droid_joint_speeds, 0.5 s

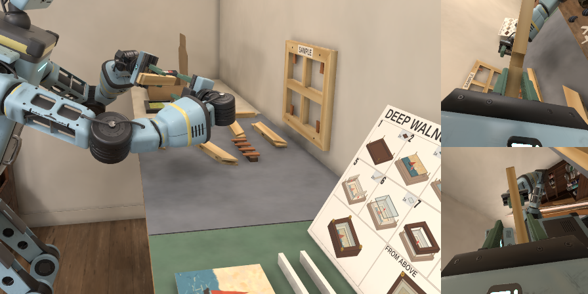R joints 88 22 -48 58 -29 93 28, 549 -77 212, -45 88 15, -34 -1 -94, 51. L joints 68 33 -35 124 -115 49 -70, 503 26 220, 45 -88 -17, -38 -1 -93, 27. Torso joints 419. Base. Camera 383 -1430 459, 20 93 -30, 98 -21 1

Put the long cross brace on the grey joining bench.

[-0.01, -0.02, 0.00, -0.03, 0.02, 0.01, 0.02, 0.54, 0.00, -0.01, -0.01, -0.01, 0.01, -0.02, -0.03, 0.86, 0.000, 0.000, 0.000, 0.000]
